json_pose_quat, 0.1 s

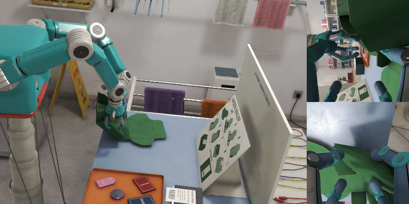R 467 -105 119, 4 16 -99, -62 78 10, 54, tips 0 -34 123, 33 0 123, 0 33 123, -33 0 123. L 463 73 139, -15 -98 -16, -69 22 -69, 78, tips 0 45 123, 46 0 123, 0 -46 124, -45 0 123. Base. Camera 481 -1591 1087, 9 87 -49, 99 -5 9
{"right": {"position": [0.467, -0.105, 0.119], "rotation": [0.044, -0.327, 0.941, 0.071], "gripper": 0.054, "thumb": [0.000, -0.034, 0.123], "index": [0.033, 0.000, 0.123], "middle": [0.000, 0.033, 0.123], "ring": [-0.033, 0.000, 0.123]}, "left": {"position": [0.463, 0.073, 0.139], "rotation": [0.296, 0.240, -0.722, 0.578], "gripper": 0.078, "thumb": [0.000, 0.045, 0.123], "index": [0.046, 0.000, 0.123], "middle": [0.000, -0.046, 0.124], "ring": [-0.045, 0.000, 0.123]}, "base": [0.000, 0.000, 0.000]}

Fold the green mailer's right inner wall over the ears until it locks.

{"right": {"position": [0.467, -0.106, 0.120], "gripper": 0.053, "index": [0.032, 0.000, 0.123], "ring": [-0.034, 0.000, 0.123]}, "left": {"position": [0.464, 0.073, 0.140], "rotation": [0.297, 0.240, -0.722, 0.578], "gripper": 0.079, "thumb": [0.000, 0.046, 0.123], "ring": [-0.046, 0.000, 0.123]}}
